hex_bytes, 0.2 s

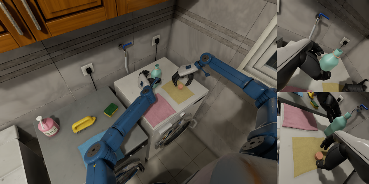R 348 894 795, 0 100 -1, -99 0 12, 64, tips 22 24 177, 34 109 178, 9 110 177, -14 57 94, -30 55 85. L 113 815 803, 58 43 69, 76 0 -65, 93, tips 21 -10 176, 30 -124 178, 6 -125 178, -18 -125 173, -39 -119 155. Camera 949, 0 78 62, 100 0 0

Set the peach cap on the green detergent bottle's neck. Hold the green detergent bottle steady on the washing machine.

8078058B680080080095D80181C8008007DB8008007DB8018008008008008008007EC7F89318008008006288007DC800800826800800825800800826800800831801
